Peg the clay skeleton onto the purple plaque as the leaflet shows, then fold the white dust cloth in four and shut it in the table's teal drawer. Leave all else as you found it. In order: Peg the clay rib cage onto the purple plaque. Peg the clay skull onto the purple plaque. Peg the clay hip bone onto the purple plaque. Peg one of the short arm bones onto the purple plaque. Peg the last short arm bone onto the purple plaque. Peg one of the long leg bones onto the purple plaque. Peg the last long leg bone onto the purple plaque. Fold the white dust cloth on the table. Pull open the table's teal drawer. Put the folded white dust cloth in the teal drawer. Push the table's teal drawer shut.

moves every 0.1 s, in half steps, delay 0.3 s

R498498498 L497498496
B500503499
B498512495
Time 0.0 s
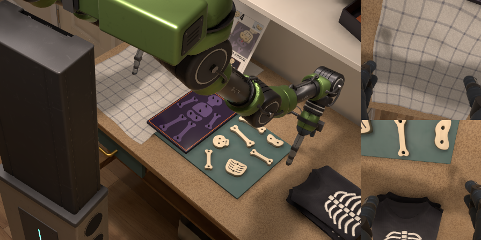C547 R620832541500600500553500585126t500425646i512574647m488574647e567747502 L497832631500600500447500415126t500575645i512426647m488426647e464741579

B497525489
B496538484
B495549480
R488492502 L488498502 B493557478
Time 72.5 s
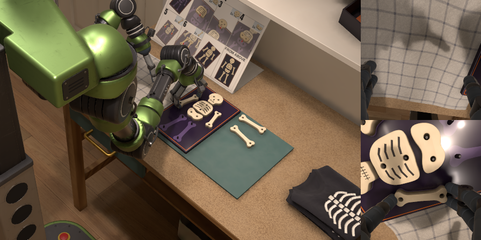C547 R534850604500600500416500446071t500456645i512544647m488544646e491801513 L489832618500600500579500439126t500575645i512426647m488426647e419806571

R498500500t500499500i500500501m500500501
Rt500498500i500501500m500502500
R498498500t500498500i500503500m500503500
R498492498t500497500i500504500m500504500
R498480498t500495500i500505500m500505500
R501462496m500503500
R508448490i500501500
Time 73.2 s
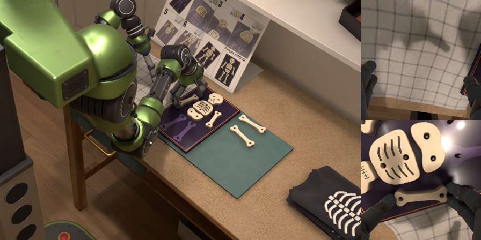C547 R534850604499600500416500446075t500454645i512546647m488546646e491801513 L489832618500600499579500439126t500575645i512426647m488426647e419806571

R535452471500502500500t500499500
R562466450
R587484429
R599496421500502500500
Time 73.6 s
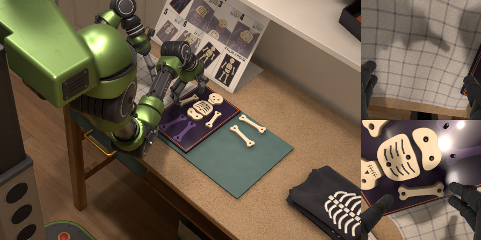C547 R535845604500600500416500446083t500450645i512550647m488549647e491801513 L489832618500600499579500439126t500575645i512426647m488426647e419806571

R606504415
R606508413498504500500
R606508413
R606508415
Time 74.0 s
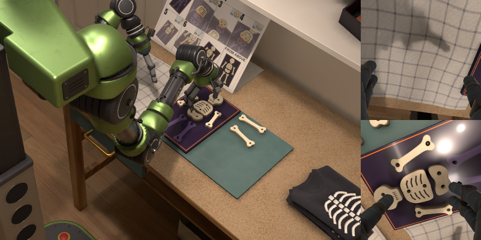C547 R548842593499600500415500447083t500449645i512550647m488549647e495803509 L489832618500600499579500439126t500575645i512426647m488426647e419806571

R604508416500502498500
R601508418
R583506432500502498500
R562504448
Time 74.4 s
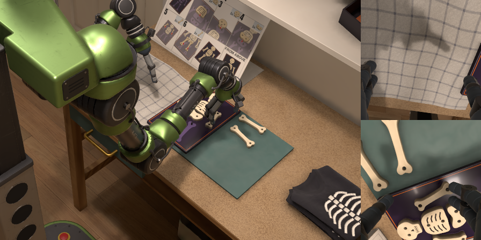C547 R566844580499600500414499449083t500449645i512550647m488549647e499804504 L489832618500600499579500439126t500575645i512426647m488426647e419806571

R537500469
hold
hold
hold
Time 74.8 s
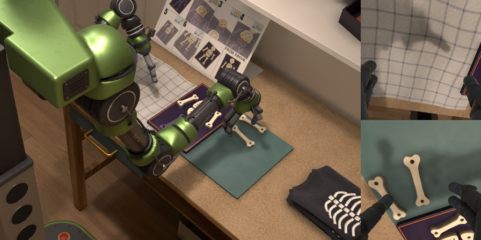C547 R579845570499600500414499449083t500449645i512550647m488549647e504803500 L489832618500600500579500439126t500575645i512426647m488426647e419806571

hold
R500502498t500509500i500492500m500491500
R500504498t500513500i500488500m500488500
R500508498t500513500i500488500m500488500
R498508498t500512500i500488500m500488500
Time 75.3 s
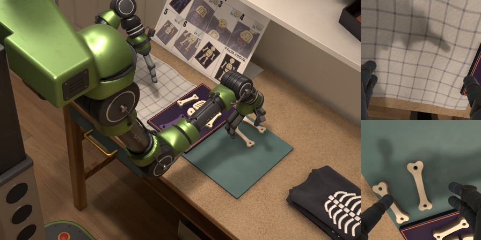C547 R580845569500600499414499450083t500450645i512549647m488549647e505803500 L489832618500600500579500439126t500575645i512426647m488426647e419806571

R498512498t500512500i500488500m500488500
R498514498502500500500t500512500i500488500m500488500
R500524498t500512500i500488500m500488500
R500532498t500502500i500498500m500498500
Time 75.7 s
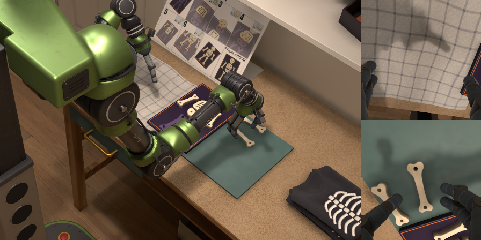C547 R580846569500600499414499450054t500465645i512536647m488535647e505803500 L489832618500600500579500439126t500575645i512426647m488426647e419806571

R500536498t500506499i500494499m500495499
R498532498t500501500i500499500m500499500
Rt500506499i500494499m500495499
Rt500501500i500497500m500498500
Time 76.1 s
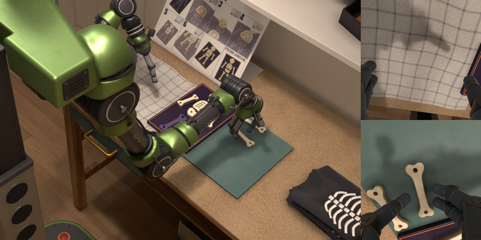C547 R581850569500600500414500450033t500475645i512525647m488525647e504804499 L489832618500600500579500439126t500575645i512426647m488426647e419806571

R498502498t500503499i500497499m500498499
Rt500507498i500494499m500494499
Rt500500501i500499500m500499500
Rt500503500i500497500m500497500
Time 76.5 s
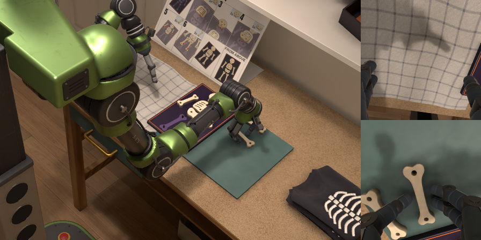C547 R580854569500600500414500450025t500479645i512521646m488521646e504804499 L489832618500600500579500439126t500575645i512426647m488426647e419806571

Rt500501502i500497501m500498501
Rt500503501m500497501
Rt500503501i500496501m500497501
Rt500505500i500495500m500496500
Rt500505500i500495500m500495500
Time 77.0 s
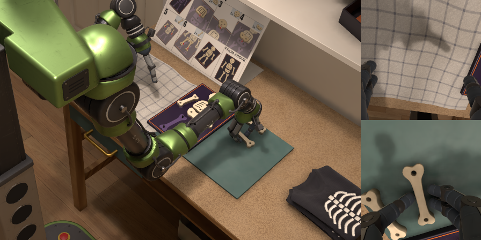C547 R580854568500600500414500450018t500483645i512518646m488518646e504804499 L489832618500600500579500439126t500575645i512426647m488426647e419806571

Ri500495500m500498500
Rt500505498i500497499m500496499
Rt500509496i500494497m500493497
Rt500513493i500491495m500490495
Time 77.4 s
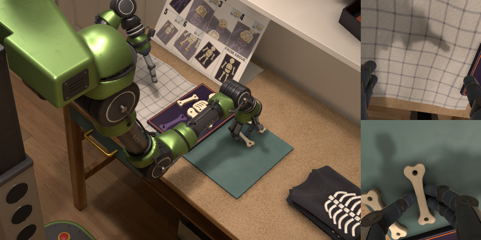C547 R580854569500600500414500450012t500485646i512513647m488515647e504804499 L489832618500600500579500439126t500575645i512426647m488426647e419806571

Rt500512494
R500490498502500498500t500513494i500490496m500490496
R498476498507500493500t500512495m500490497
R498454498512504488500
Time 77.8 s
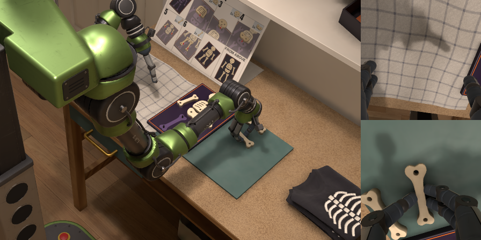C547 R580854568500600500414500450009t500487645i512512646m488514646e504804499 L489832618500600500579500439126t500575645i512426647m488426647e419806571

R493432497516510485500
R489426498516522485500
R483436497518536487500
R477458498521548490500
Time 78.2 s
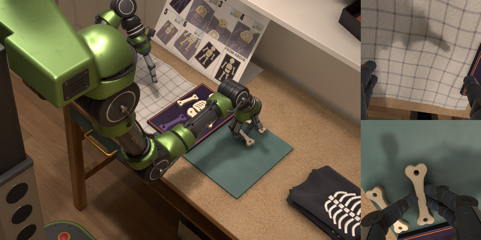C547 R580850568504600504413505451009t500488645i512512646m488514646e502805497 L489832618500600499579500439126t500575645i512426647m488426647e419806571

R475476498523556492500
R475484498523558494500
R475490498523558494500
R475490498526556495500
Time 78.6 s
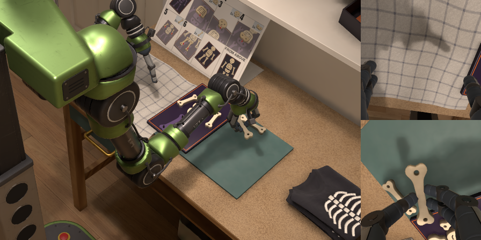C547 R578840568512598513406516470009t500488645i512512646m488514646e498807494 L489832618500600499579500439126t500575645i512426647m488426647e419806571

R475492498528556497500
R475492498528556499500
R475494498527556501500
R476494500527556505500
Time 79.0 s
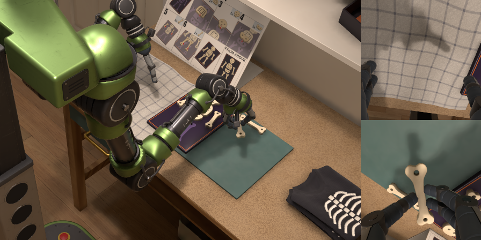C547 R574839568520596520402520503009t500488645i512512646m488514646e493808492 L489832618500600500579500439126t500575645i512426647m488426647e419806571

R476494500526556507500
R476494500526554509500
R475496498526554509500
R475496498528552511500
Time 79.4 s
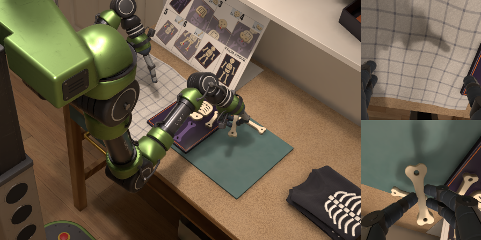C547 R571838569527592528408516536009t500488645i512512646m488514646e491809491 L489832618500600500579500439126t500575645i512426647m488426647e419806571

R475496498528552511500
R475496498529552513500
R477494498529552515500
R477494498529552515500
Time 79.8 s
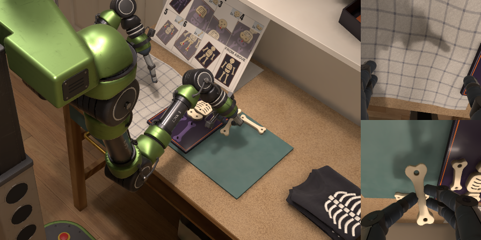C547 R567837569531589533422504563009t500488645i512512646m488514646e490809492 L489832618500600499579500439126t500575645i512426647m488426647e419806571

R475494498531550515500
R475496498532550517500
R475496498532548519500t500511496i500489496m500489496
R477496498532548519500
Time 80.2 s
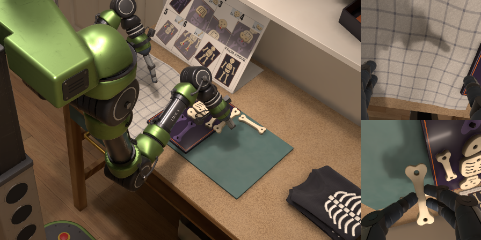C547 R564837569534586538444487582009t500488645i512512646m488514646e490809492 L489832618500600500579500439126t500575645i512426647m488426647e419806571

R477496498532548519500
R477496498532546520500
R475496498534546520500
R475496498535546522500
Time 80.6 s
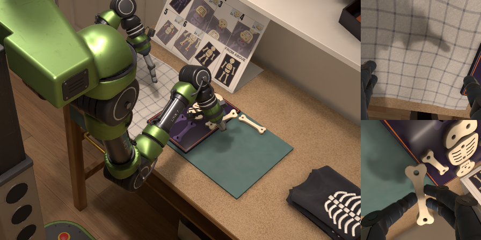C547 R560836569537582543470467589009t500487645i512512646m488513646e489809491 L489832618500600500579500439126t500575645i512426647m488426647e419806571

R475496496535546522500
R477496498535544524500
R477496498535544526500
R477498498531538525500
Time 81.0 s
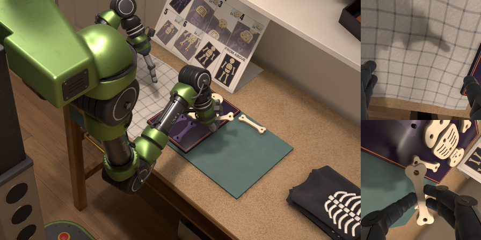C547 R556836569540578548498449586009t500487645i512512646m488513646e488810489 L489832618500600499579500439126t500575645i512426647m488426647e419806571

R481498497524532522500
R486498499520526519500
R487498498517522517500
R487498498515520517500
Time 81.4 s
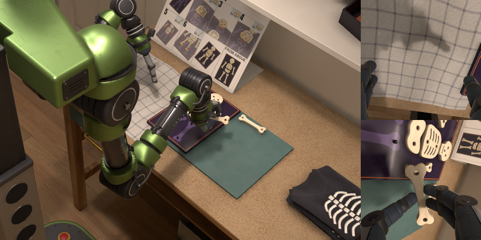C547 R553835569541575552525435572009t500487645i512512646m488513646e487810486 L489832618500600499579500439126t500575645i512426647m488426647e419806571

R487500498513520518500
R487500498513522518500
R488500500513522516500
R486500501516524519500
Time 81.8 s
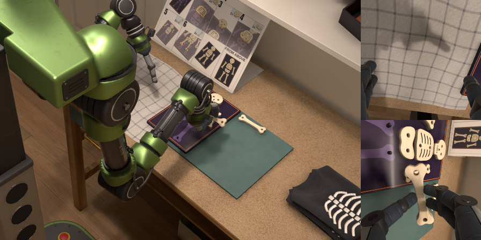C547 R551835569541574554540432562009t500487645i512512646m488513646e486810485 L489832618500600499579500439126t500575645i512426647m488426647e419806571

R482502499517530525500
R480502500516536534500
R478504500515542538500
R478504500514544542500
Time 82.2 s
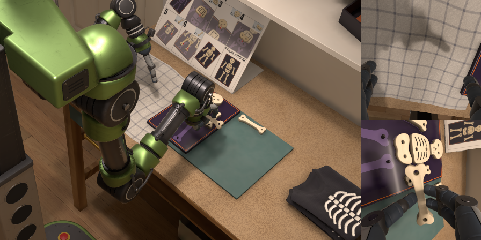C547 R549836569540574554554433551009t500487645i512512646m488513646e486811484 L489832618500600500579500439126t500575645i512426647m488426647e419806571

R478506500512544543500
R478508500508546543500
R478510500502546544500
R478512502496548545500
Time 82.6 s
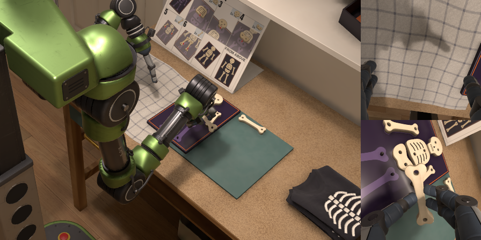C547 R546836569537577552577444530009t500487645i512512646m488513646e486811483 L489832618500600500579500439126t500575645i512426647m488426647e419806571

R478512502492548546500
R478516502486550547500
R478518502480554546500
R478520504472556546500
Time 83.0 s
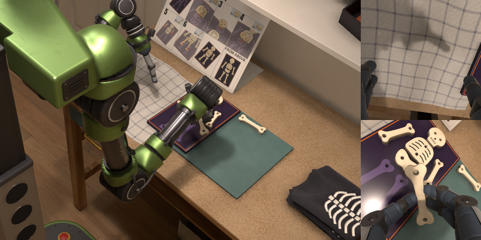C547 R542838569529585543593464507009t500487645i512512646m488513646e487810484 L489832618500600500579500439126t500575645i512426647m488426647e419806571

R478520504468556545500
R478518504470556538500
R478514502477558531500
R478512500484558521500
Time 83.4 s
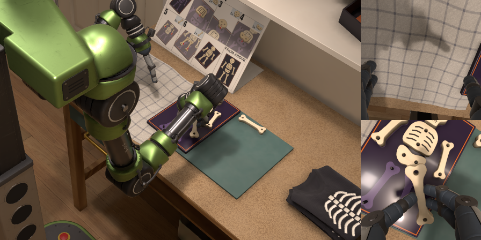C547 R539842570516595526597488481009t500487645i512512646m488513646e491809488 L489832618500600500579500439126t500575645i512426647m488426647e419806571

R478508500487558517500
R480508500488552512500
R484508501488542510500
R488506500489528508500
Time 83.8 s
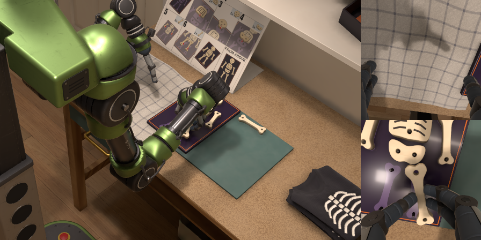C547 R535845570505599509588500452009t500487645i512512646m488513646e494808492 L489832618500600500579500439126t500575645i512426647m488426647e419806571

R492504501493516505500
hold
hold
R500498498
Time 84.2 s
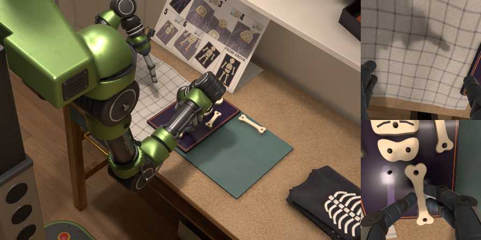C547 R532846570501600502575501433009t500487645i512512646m488513646e492809491 L489832618500600500579500439126t500575645i512426647m488426647e419806571

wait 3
R498500498500498500500
R497504496498492500500
R495508497498488500500
R497510496
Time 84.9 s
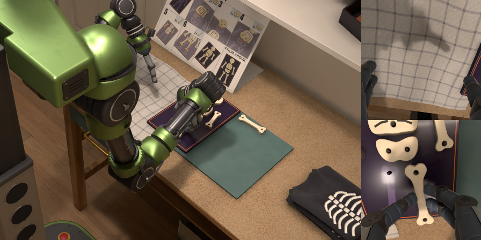C547 R532846570500600501573501432009t500487645i512512646m488513646e492808492 L489832618500600500579500439126t500575645i512426647m488426647e419806571

R498510498
R498510498
R498510498500498500500
R498510498
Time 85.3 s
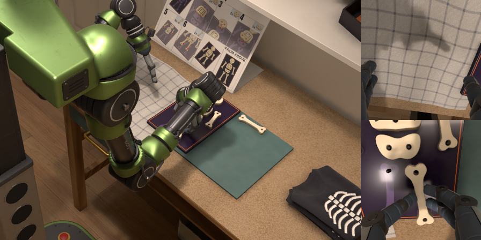C547 R532848570500600500577500436009t500487645i512512646m488513646e493808492 L489832618500600500579500439126t500575645i512426647m488426647e419806571

R500512498
R500512498
R500510498
hold
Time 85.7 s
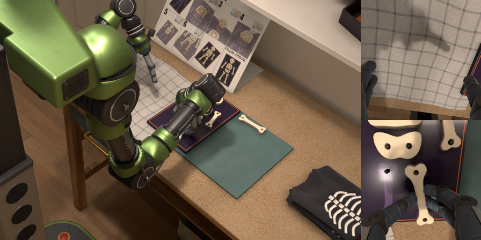C547 R532849570500600500577500437009t500487645i512512646m488513646e493808492 L489832618500600500579500439126t500575645i512426647m488426647e419806571

hold
hold
R500500498t500506498i500495498m500494498
R500498498t500499500i500499500m500499500
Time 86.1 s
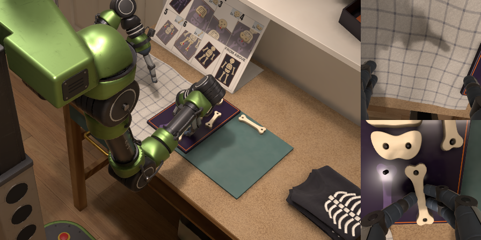C547 R532851570500600500577500437008t500487645i512512646m488513646e493808492 L489832618500600500579500439126t500575645i512426647m488426647e419806571

Rt500498500i500501500m500502500
R498496498t500497500i500503500m500503500
R498488498t500497500i500504500m500504500
R498478498t500494500i500507500m500506500
R504458501500504500500m500504500
R515444503500512500500
